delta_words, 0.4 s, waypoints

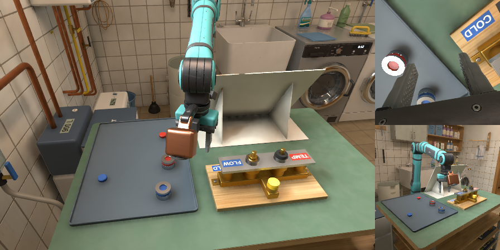R 26 456 538, 1 100 0, 94 -1 -33, 58. Base. Camera 1392, 0 58 82, 100 0 0

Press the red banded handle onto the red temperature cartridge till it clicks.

R left 92 down 42 away 16 ccw 1 tipleft 1 B500500500
